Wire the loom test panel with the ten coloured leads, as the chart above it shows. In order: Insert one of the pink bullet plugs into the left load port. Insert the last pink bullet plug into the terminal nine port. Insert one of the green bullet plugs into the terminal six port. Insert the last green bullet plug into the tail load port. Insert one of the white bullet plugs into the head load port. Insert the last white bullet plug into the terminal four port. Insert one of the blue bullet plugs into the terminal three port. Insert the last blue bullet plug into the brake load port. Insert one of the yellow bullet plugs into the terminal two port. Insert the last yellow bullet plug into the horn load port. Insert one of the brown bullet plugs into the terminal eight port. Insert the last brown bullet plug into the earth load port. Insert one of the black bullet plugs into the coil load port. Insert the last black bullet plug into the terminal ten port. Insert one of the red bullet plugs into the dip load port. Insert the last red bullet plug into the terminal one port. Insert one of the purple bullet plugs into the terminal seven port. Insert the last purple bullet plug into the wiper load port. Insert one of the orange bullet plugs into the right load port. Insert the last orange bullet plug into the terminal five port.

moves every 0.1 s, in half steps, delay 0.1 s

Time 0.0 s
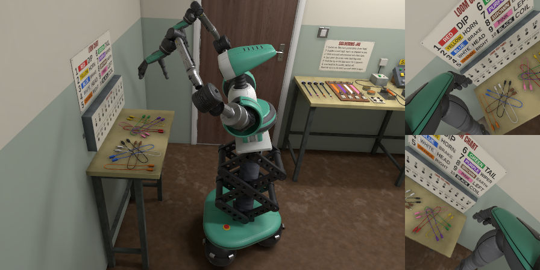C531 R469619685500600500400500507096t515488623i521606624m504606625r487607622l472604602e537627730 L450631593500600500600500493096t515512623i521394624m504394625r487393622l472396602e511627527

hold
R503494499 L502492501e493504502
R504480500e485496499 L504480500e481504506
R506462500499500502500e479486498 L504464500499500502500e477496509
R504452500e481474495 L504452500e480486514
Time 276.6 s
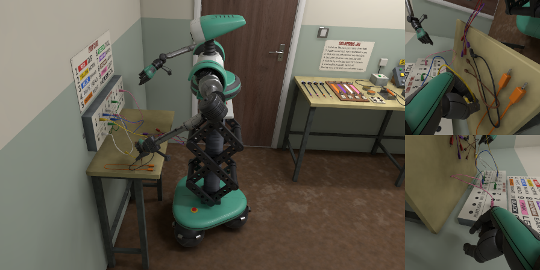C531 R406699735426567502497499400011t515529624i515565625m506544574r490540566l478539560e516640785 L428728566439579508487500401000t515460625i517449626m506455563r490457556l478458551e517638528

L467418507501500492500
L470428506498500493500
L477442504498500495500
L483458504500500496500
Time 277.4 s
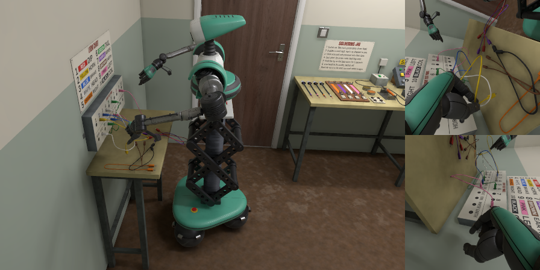C531 R406699735426567502497499400011t515529624i515565625m506544574r490540566l478539560e516640785 L419707567444583507487500401000t515460625i517449626m506455563r490457556l478458551e518636528

hold
L498484506
L496468511
L494454517
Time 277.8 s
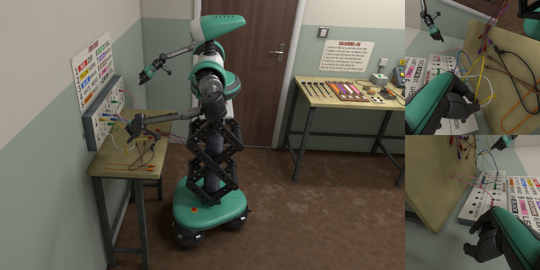C531 R406699735426567502497499400011t515529624i515565625m506544574r490540566l478539560e516640785 L419705568444582507487500401000t515460625i517449626m506455563r490457556l478458551e518636528

L490446522
L483442532
L479444543
L477454545
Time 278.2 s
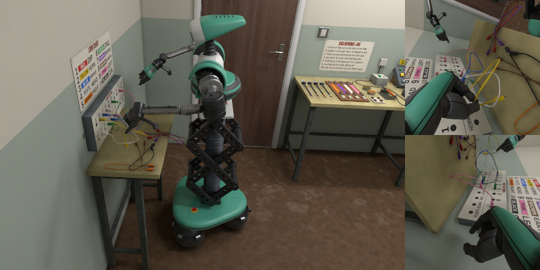C531 R406699735426567502497499400011t515529624i515565625m506544574r490540566l478539560e516640785 L416693574444582507488500401000t515460625i517449626m506455563r490457556l478458551e518636528

L478466541
L482476532
L486482525
L492488514
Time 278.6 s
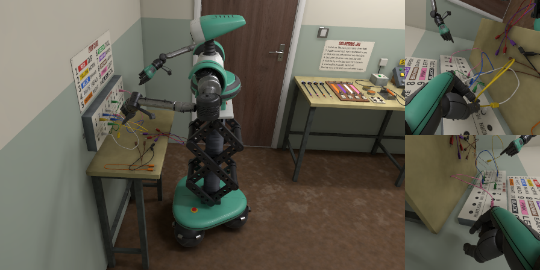C531 R406699735426567502497499400011t515529624i515565625m506544574r490540566l478539560e516640785 L412687582444582507488500401000t515460625i517449626m506455563r490457556l478458551e512637528

hold
hold
hold
hold
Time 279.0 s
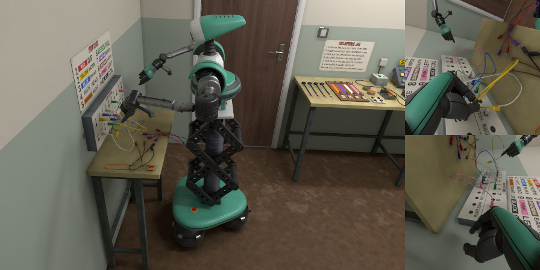C531 R406699735426567502497499400011t515529624i515565625m506544574r490540566l478539560e516640785 L411686583444582507488500401000t515460625i517449626m506455563r490457556l478458551e511637528

hold
hold
hold
hold
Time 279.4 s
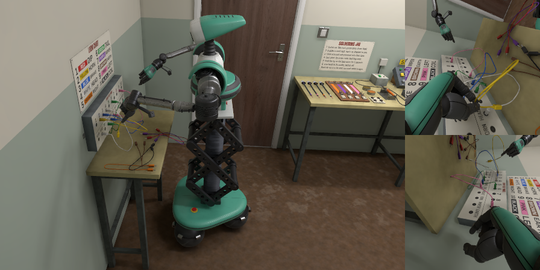C531 R406699735426567502497499400011t515529624i515565625m506544574r490540566l478539560e516640785 L411686583444582507488500401000t515460625i517449626m506455563r490457556l478458551e511637528

hold
hold
hold
L503502499
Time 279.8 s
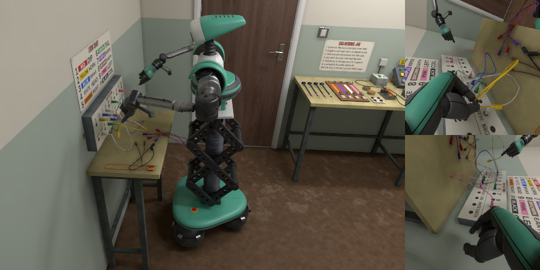C531 R406699735426567502497499400011t515529624i515565625m506544574r490540566l478539560e516640785 L411686583444582507488500401000t515460625i517449626m506455563r490457556l478458551e511637528

L510514491501494498500
L520530480500486496500
L528544470500478496500
L532556465500476496500
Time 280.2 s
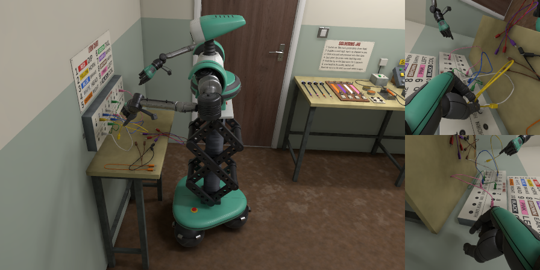C531 R406699735426567502497499400011t515529624i515565625m506544574r490540566l478539560e516640785 L414690580445583503495500400000t515460625i517449626m506455563r490457556l478458551e514636528

L534572468496480499500
L532586473492484503500
L524596481488492508500
L519598490485500511500
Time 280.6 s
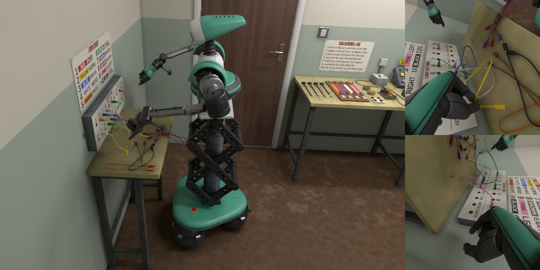C531 R406699735426567502497499400011t515529624i515565625m506544574r490540566l478539560e516640785 L421707573445583492508496400000t515460625i517449626m506455563r490457556l478458551e521633529

L515600495484506513500
L513598499484508513500
L511584498485508511500
L509566499488508510500
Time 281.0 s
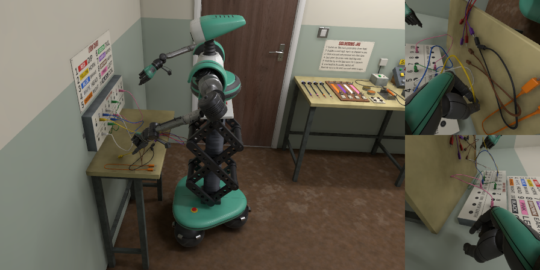C531 R406699735426567502497499400011t515529624i515565625m506544574r490540566l478539560e516640785 L424728572437576486505486401000t515460625i517449626m506455563r490457556l478458551e517636528

L507548498491506507500
L504534500494504504500
L504518500
hold
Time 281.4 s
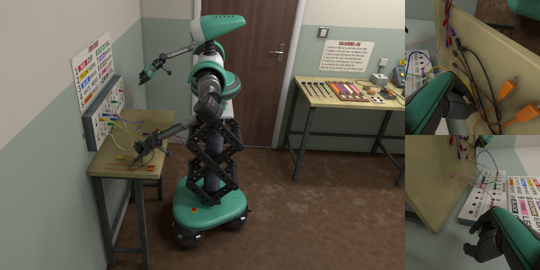C531 R406699735426567502497499400011t515529624i515565625m506544574r490540566l478539560e516640785 L425737572432572484502480402000t515460625i517449626m506455563r490457556l478458551e513640528

L501500498
hold
hold
hold
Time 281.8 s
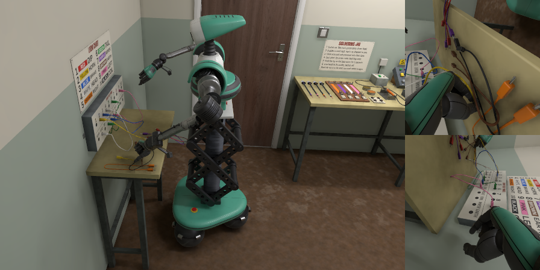C531 R406699735426567502497499400011t515529624i515565625m506544574r490540566l478539560e516640785 L425737572432572484502480402000t515460625i517449626m506455563r490457556l478458551e512640528

hold
hold
L498498499
hold
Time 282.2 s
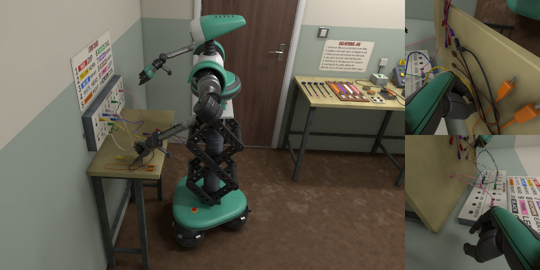C531 R406699735426567502497499400011t515529624i515565625m506544574r490540566l478539560e516640785 L425737572432572484502480402000t515460625i517449626m506455563r490457556l478458551e512640528

hold
hold
L505500493500492500500
L506500483500484500500
L507500481500484500500
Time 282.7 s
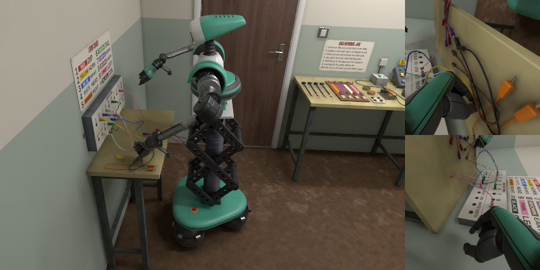C531 R406699735426567502497499400011t515529624i515565625m506544574r490540566l478539560e516640785 L425737571433572483504480402000t515460625i517449626m506455563r490457556l478458551e513640528

L505498487500488500500
Re500498500 L506498489500488500500e511498500
Re500498500 L504500491499490502500i501510496e519510501
Re500500500 Lt500495497i500504498m500501503r500502502l500501501e515512499
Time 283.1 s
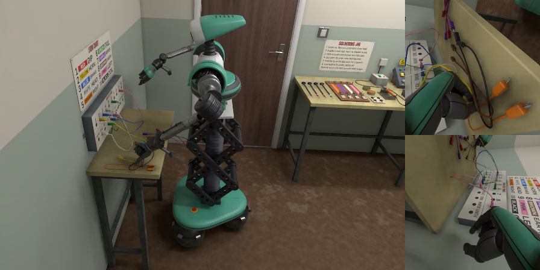C531 R406699735426567502497499400011t515529624i515565625m506544574r490540566l478539560e516640785 L426737568435572477513481403000t515460625i517449626m506455563r490457556l478458551e514638528

L500500500498496499500t500505499i499494500m500502507r500504504l501501503
Lt500511500i498488500m500501507r500501506l501502507
Lt500512500i498486500m500500505r500501505
Lt500508500
